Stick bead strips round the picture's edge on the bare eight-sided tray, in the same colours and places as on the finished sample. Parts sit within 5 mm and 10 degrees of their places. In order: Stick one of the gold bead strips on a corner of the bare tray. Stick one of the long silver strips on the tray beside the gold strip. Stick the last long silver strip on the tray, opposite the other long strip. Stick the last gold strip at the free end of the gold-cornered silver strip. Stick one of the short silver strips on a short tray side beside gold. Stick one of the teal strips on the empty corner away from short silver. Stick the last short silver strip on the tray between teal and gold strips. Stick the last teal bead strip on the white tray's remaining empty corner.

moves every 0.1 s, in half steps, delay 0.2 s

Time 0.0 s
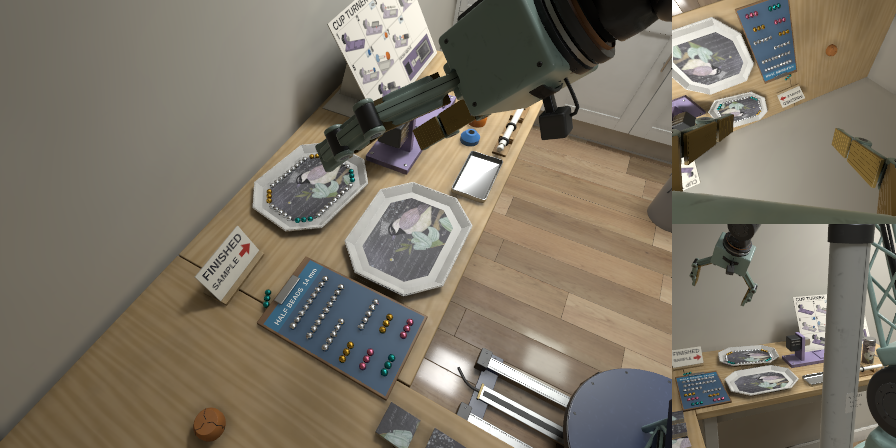C554 R509592345437575523430459442176e650454302

hold
R500500500487516505500
R500500500466540513500
R500500500453556516500
R500500500451560517500
R500500500450560519500
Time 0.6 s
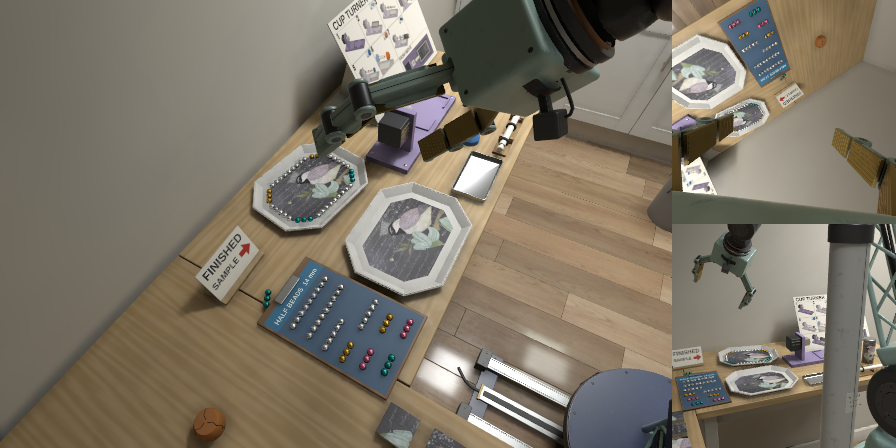C554 R509592345438575522423447464176e650454302

R500500500450560519500
R500500500450560519500
R500500500448562519500
R500500500448562519500
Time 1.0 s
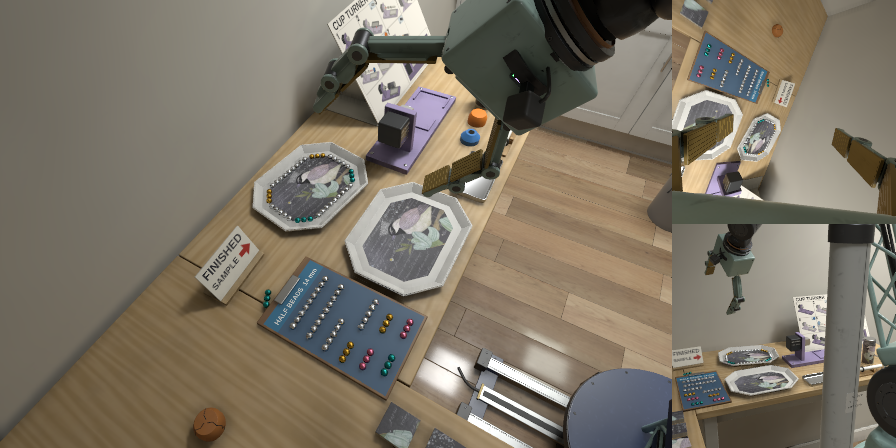C554 R509592346437575522429434524176e650454302

R500502498451560517500
R500502498451560517500
R500500500450560519500
R500500500450560519500
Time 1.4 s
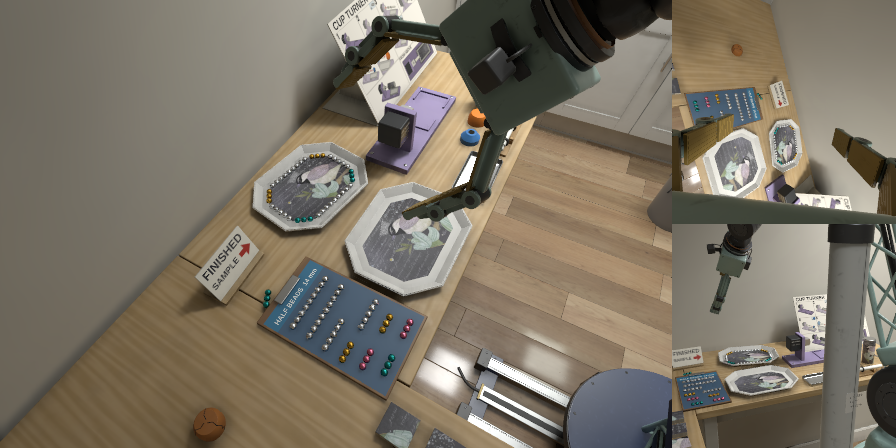C554 R509592345438575522462446575176e650454302

R509508496458552513500
R527520492472538504500
R540534487480530497500
R547548482482530496500
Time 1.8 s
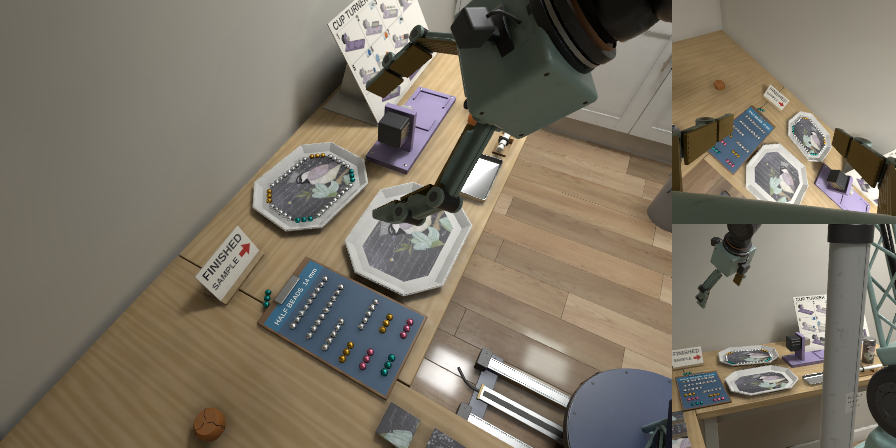C554 R511593345439576523504474597176e650454302

R547560482483530494500
R550568481483530494500
R547572484483530494500
R545574484485528494500
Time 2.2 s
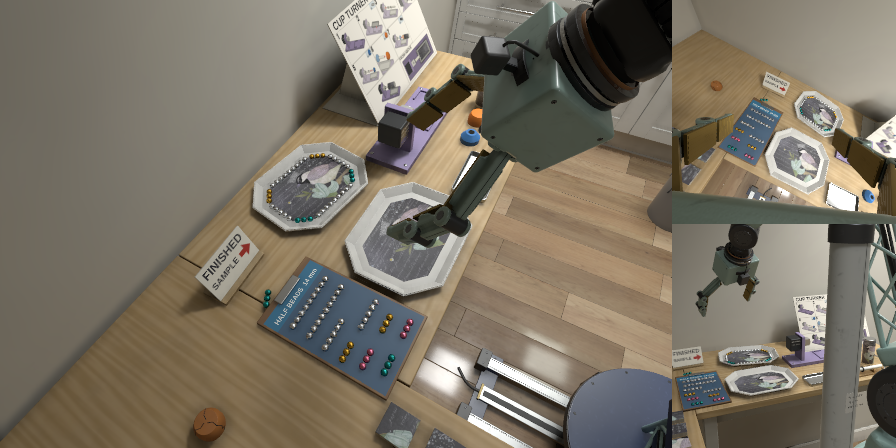C554 R521603342446580525526487596176e650454301

R540578485487528495500
R536578486489526495500
R536576488489524495500
R528558492491518496500
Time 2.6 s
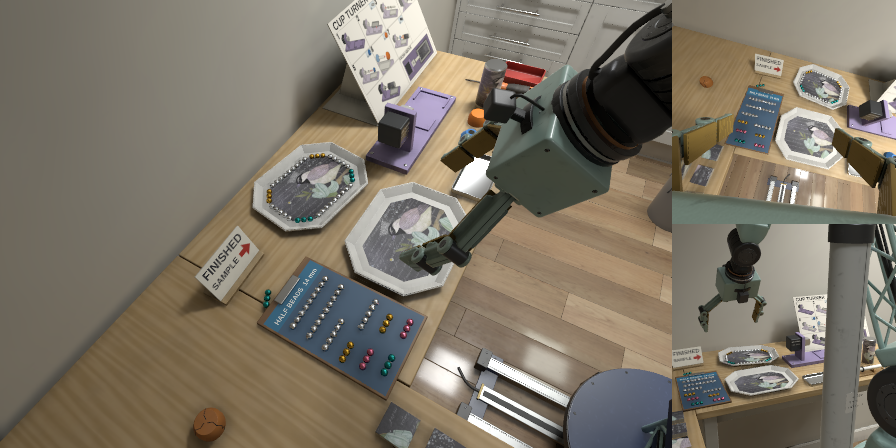C554 R530619338454584527546496589176e644456300

R518536494495510497500
R509518496
R504510499
hold
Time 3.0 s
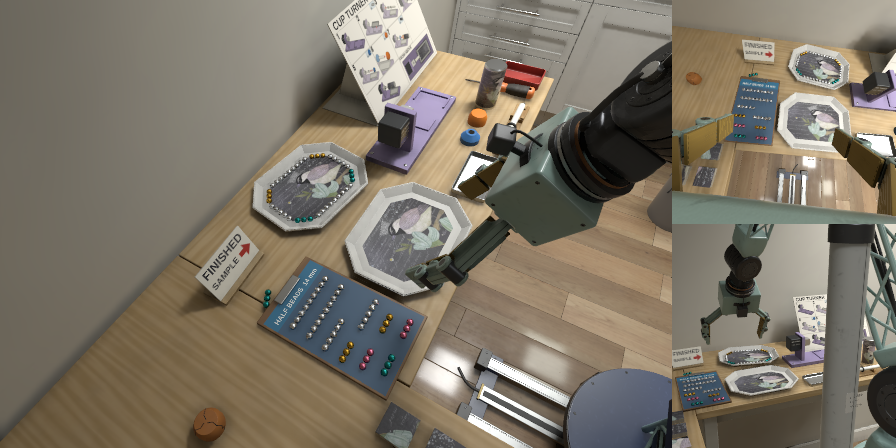C554 R535629337458586528555500583176e637459301

hold
hold
R478524487500500500460
R455548473500500500460
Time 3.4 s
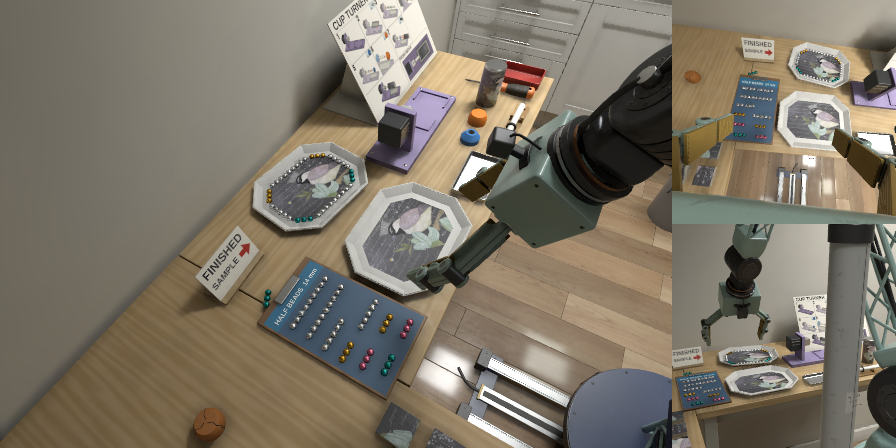C554 R535630337458587528555500583176e636460301

R437566463500498500460
R435566460500498500460
R430566457500496500460
R428566457498496500460
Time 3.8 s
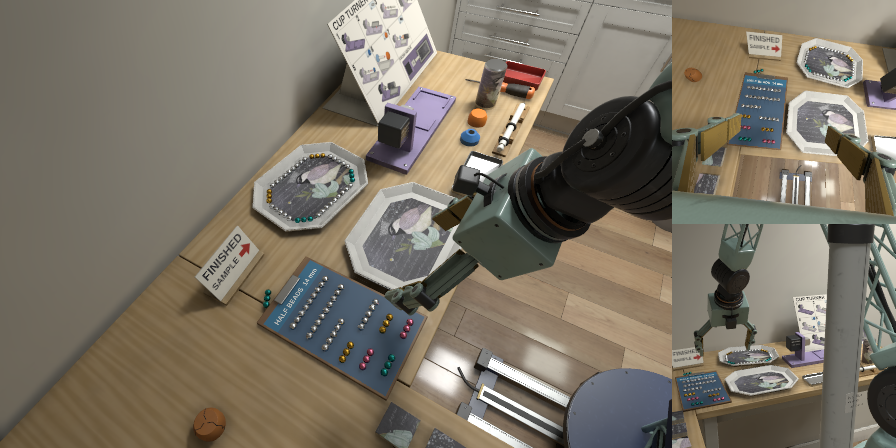C554 R525641331459587527555500584149e624466300

R429564459498496501460
R427566459499496504460
R429570459500496502460
R435570462498496501465
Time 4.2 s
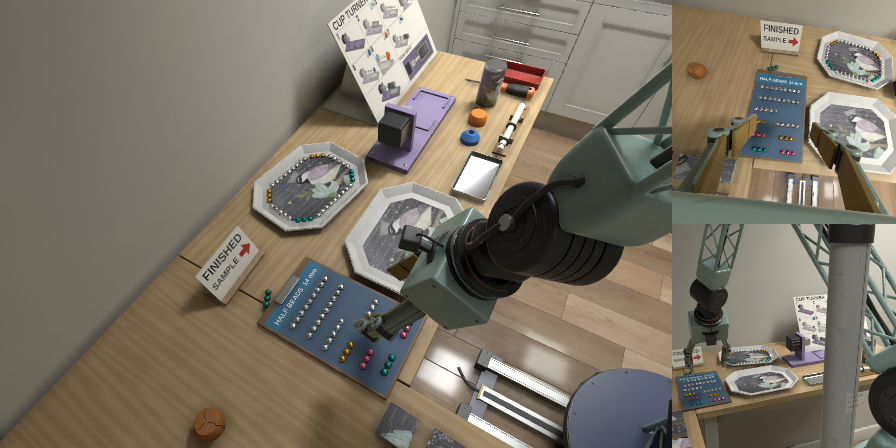C554 R510656322460588526553499585098e605478296

R446562469
R456552478
R471532485
R485516493500498502500
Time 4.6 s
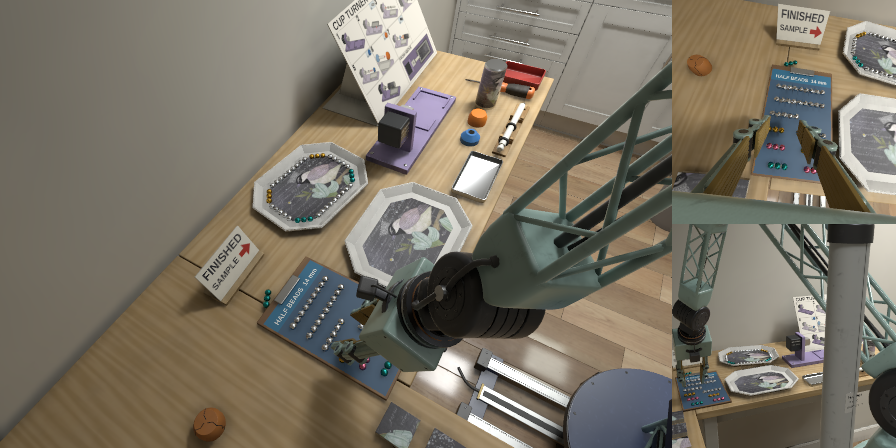C554 R498672314460588525552499585056e589492292

R492502498
R496498499500498502500
hold
hold
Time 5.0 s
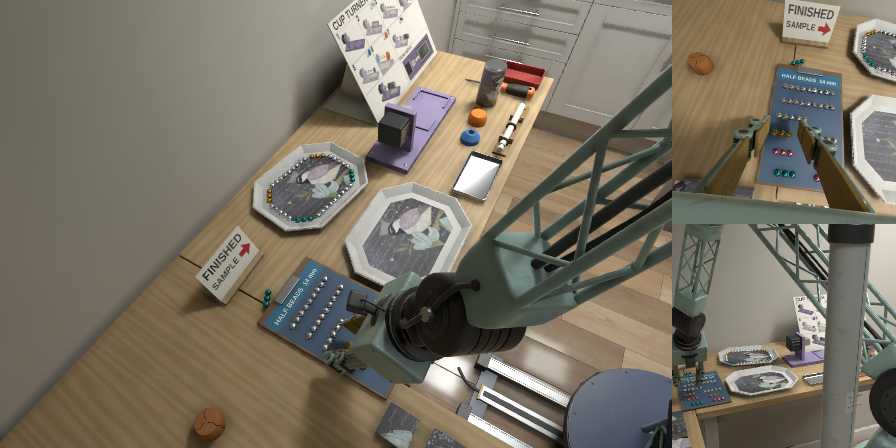C554 R495675313459588525551500586056e585497290

hold
hold
R498516501500502500500
R496530501
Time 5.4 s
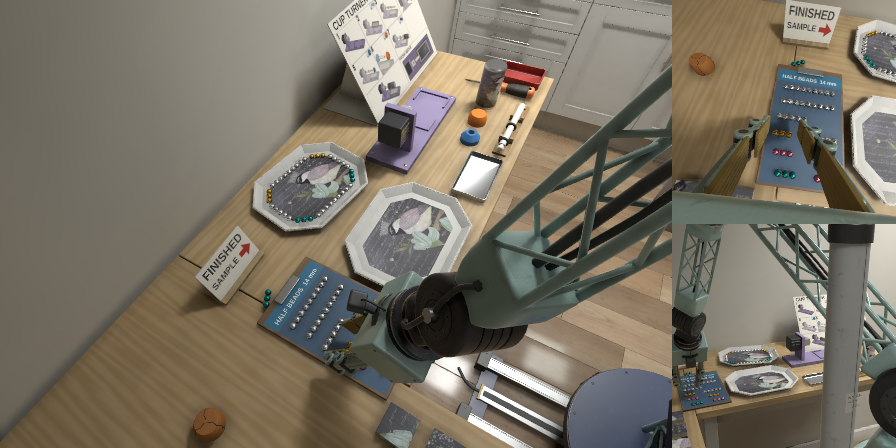C554 R495675313459588525551500586056e585496291

R496532501500502500500
R500522500
R500512500
R500508500
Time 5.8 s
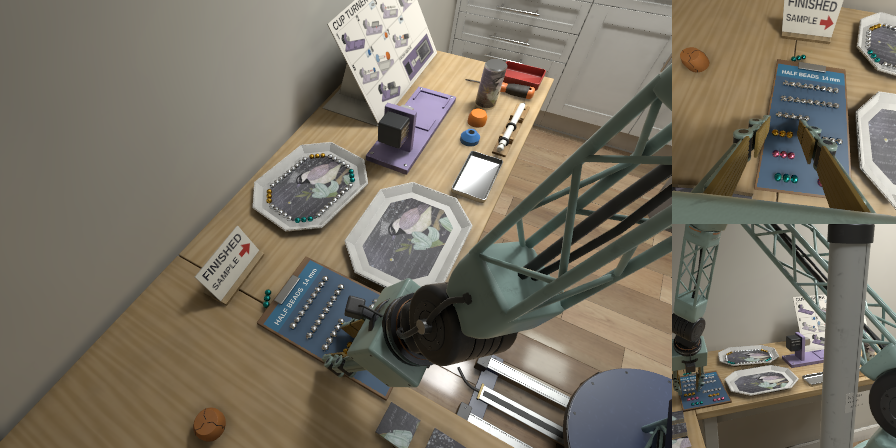C554 R494680313459588525552500585056e581500291

R500504500500500500490
R500504500500500500490
R500504500500500500490
hold
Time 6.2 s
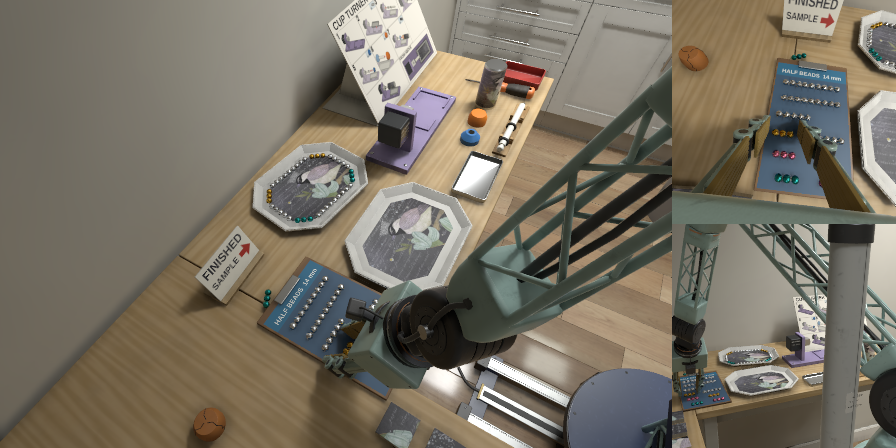C554 R494681313459588525552500585056e581501291

R498504500500500500486
R500504500
hold
hold
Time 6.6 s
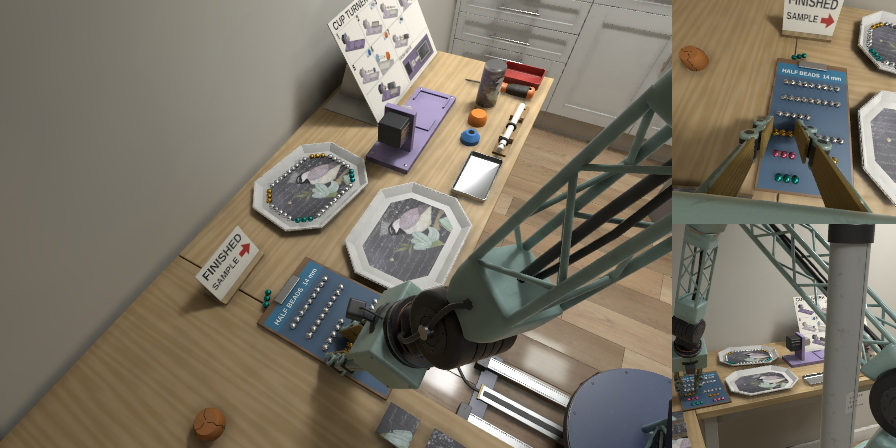C554 R494681313459588525552500585043e581501290

hold
hold
R500480500
R501458504500498498500
R507454522499484494500
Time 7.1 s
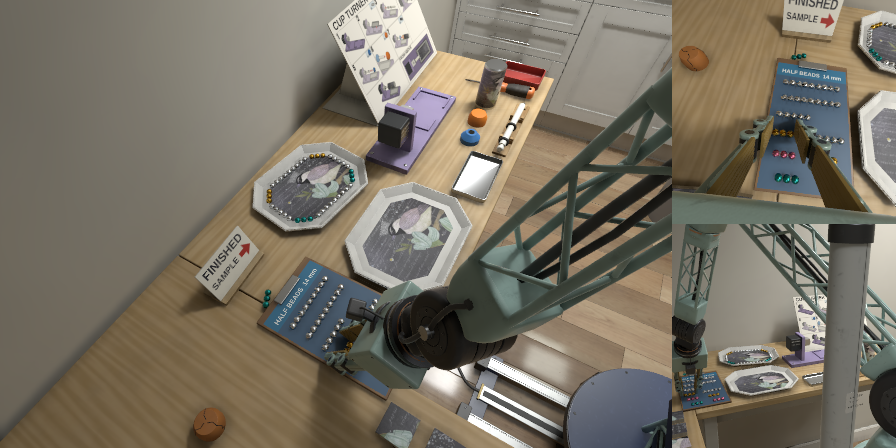C554 R494681313459588525552500585042e581501290

R510468545498472491500
R515478569496464493500
R520480583494464492500
R519488588495468495500
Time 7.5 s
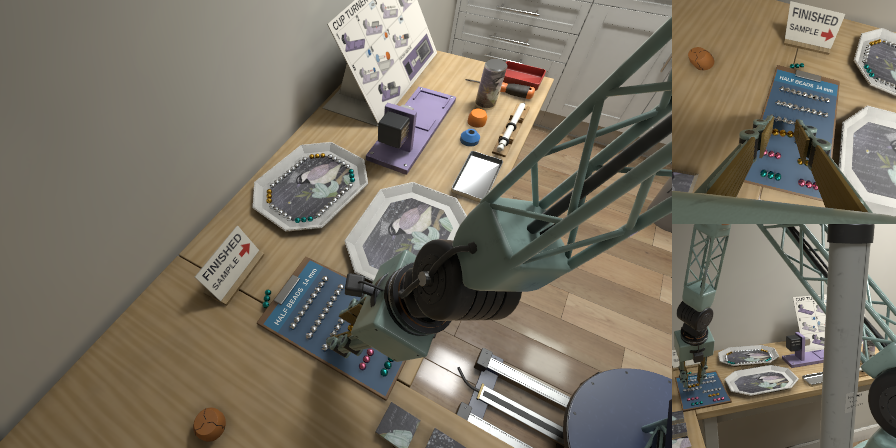C554 R496673319459589520539498592042e587495296

R520496585497472495500
R517498580498474500500
R526506576500476500500
R511496578501478504500
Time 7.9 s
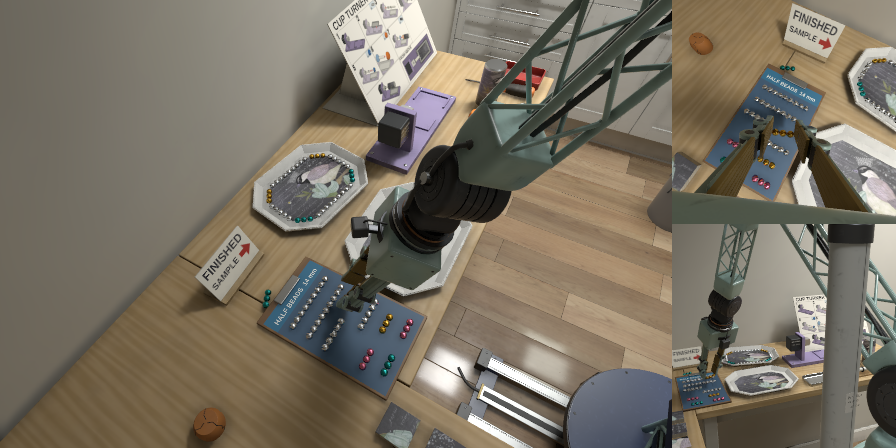C554 R500671338459591507516500599042e592492315

R515510577501472506500
R530522575498470501500
R508512580500472508500
R515520559500472508500
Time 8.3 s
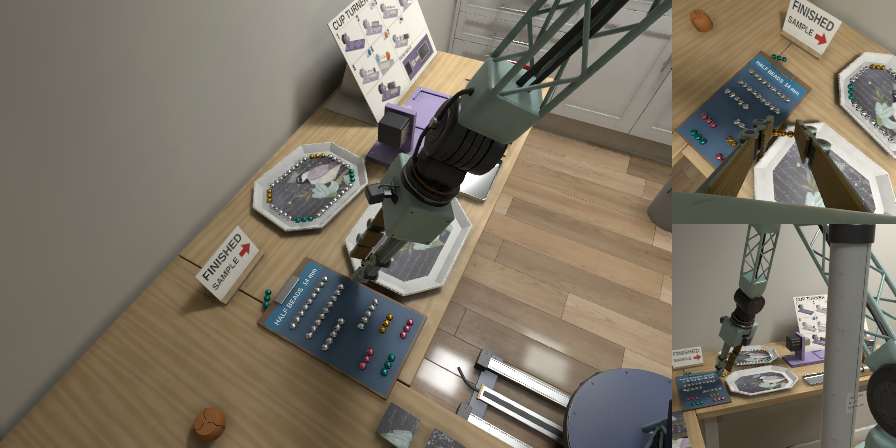C554 R504672355456590498496500600042e595494331

R509516539500480508500
R504508519501490504500
R503504507502496500500
R501502502502498500500
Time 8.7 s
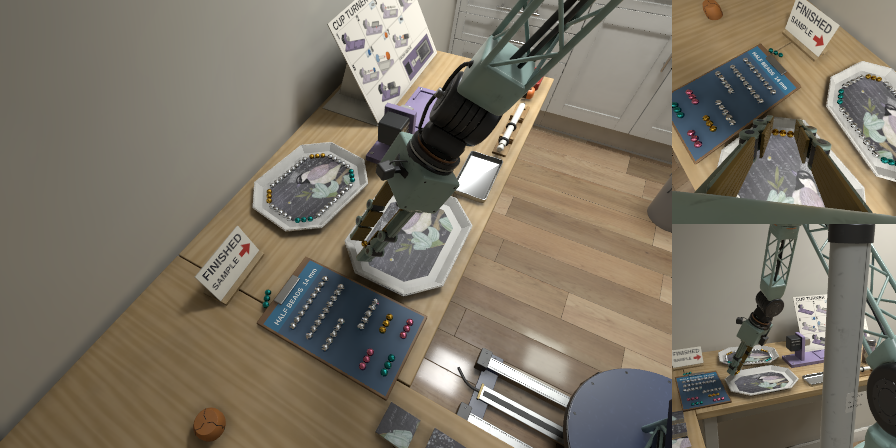C554 R507675366453588489479501598042e598498346

hold
R500502500
hold
hold
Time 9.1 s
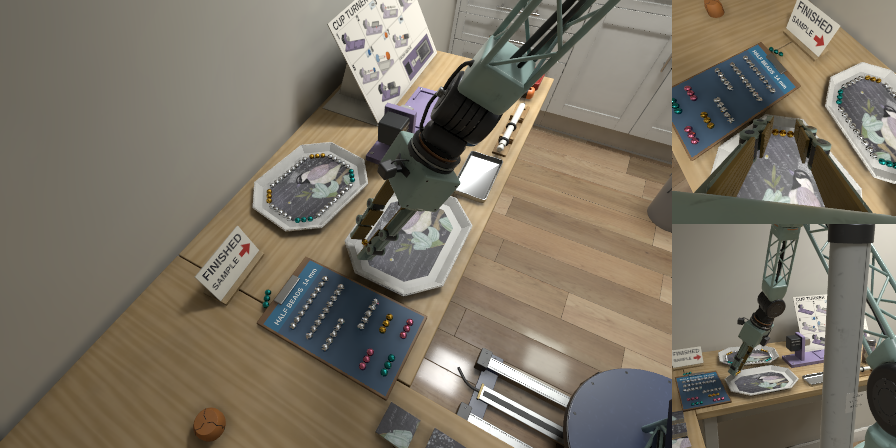C554 R507675366453587489477500597042e598499347

hold
R500516500500498500500
R500532500500496500500
R498532501
R500520500
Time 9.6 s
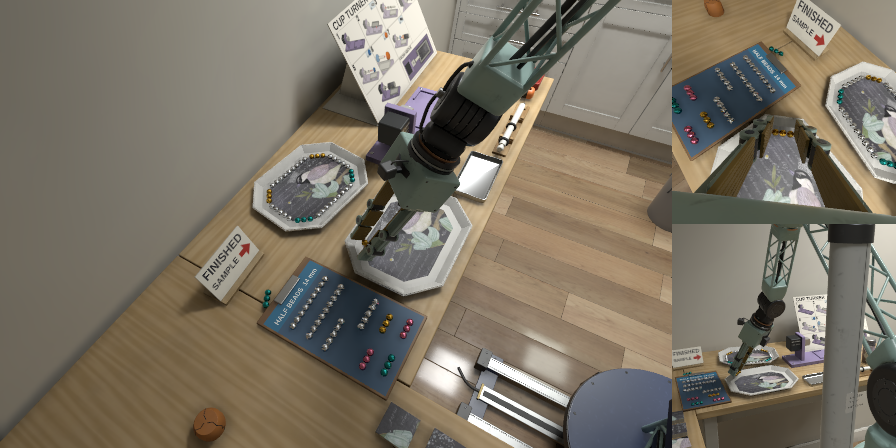C554 R507677366453588489476500597042e597500348

R500512500
R500508500500500500510
R500502500500500500505
hold
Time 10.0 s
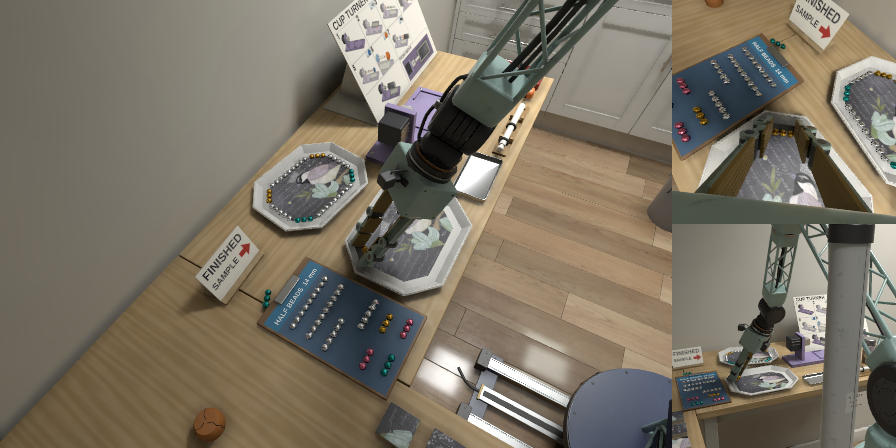C554 R507682366453587488475500597042e594504349

hold
hold
hold
R500492500
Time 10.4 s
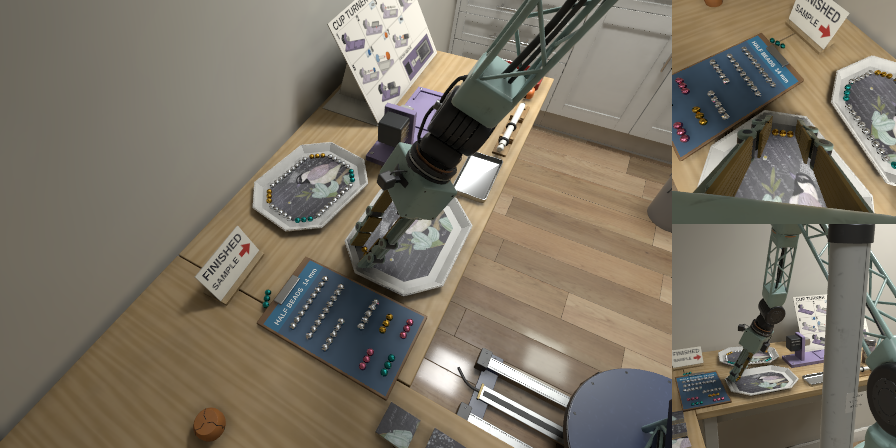C554 R507682366453587488475500597047e594504350

R500482500
R500484500
R502494500500500498460
R500502500500500498460
R500502500500500500460
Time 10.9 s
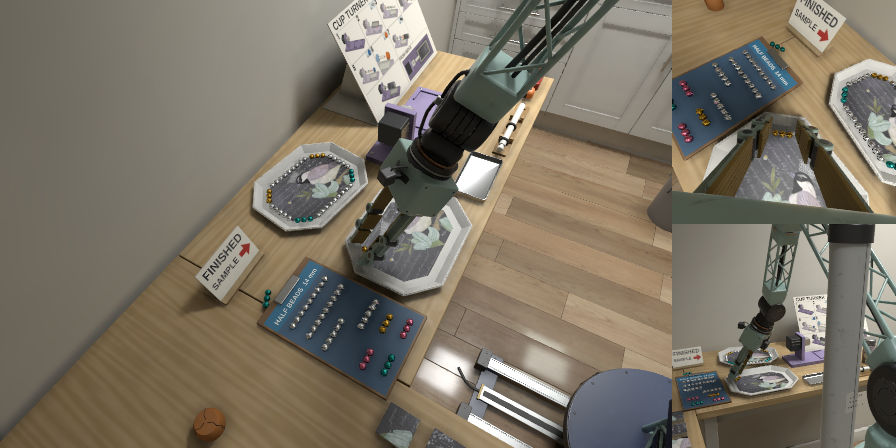C554 R507680366453587488475500597048e596502349

R500502500500500500460
R500502500500500500465
R500504500
R500510500
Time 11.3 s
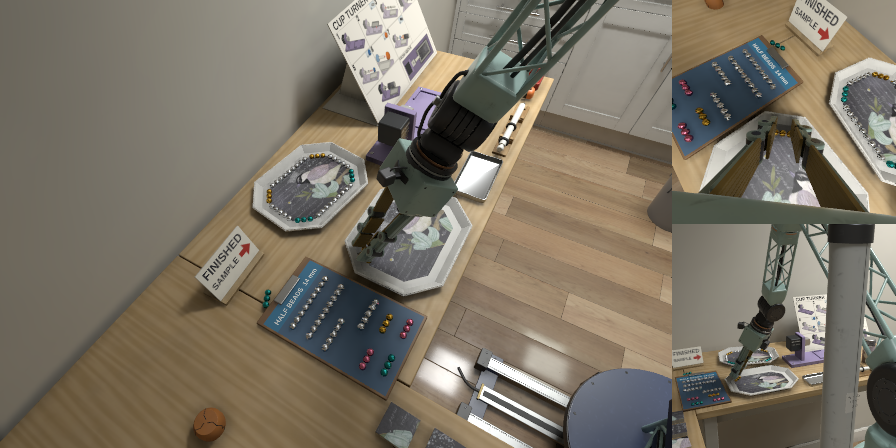C554 R507680367453588488475500597020e596502349

R500512500
R500510500
R500512500
hold
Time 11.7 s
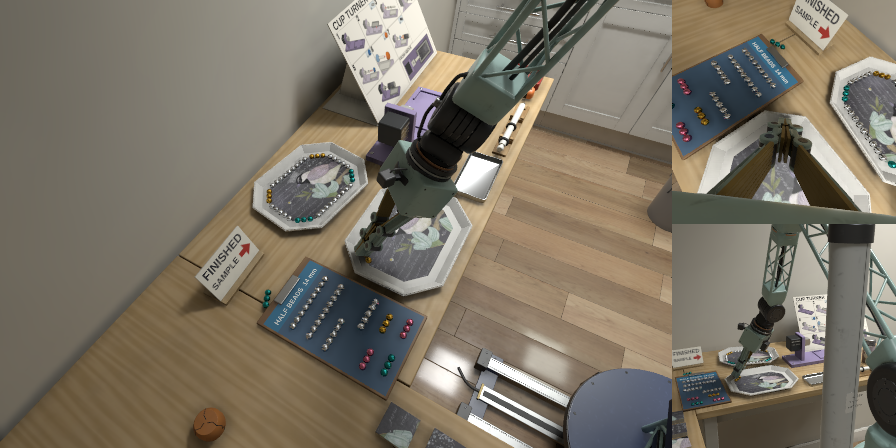C554 R507681367453588488475500597000e595503349

hold
R500486500
R497464497500498500520
R487454485500484500500
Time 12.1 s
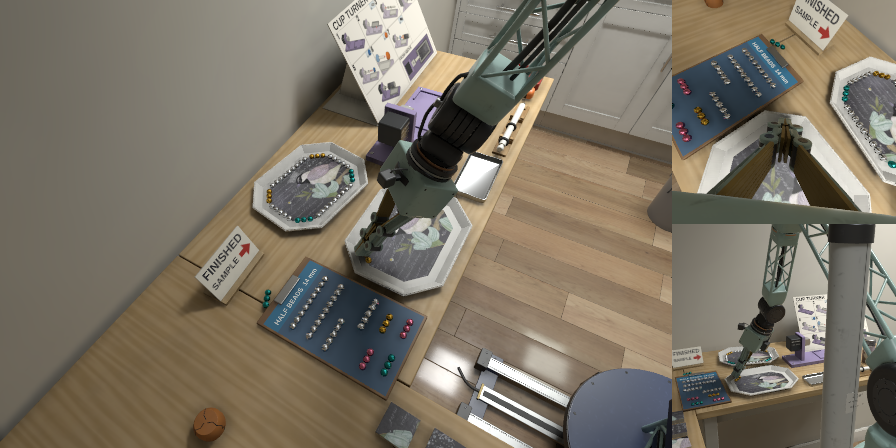C554 R507681367453588488475500597000e595503349

R473464473498472500500
R461476464498466500500
R454478459500464500500
R449486453500464502500
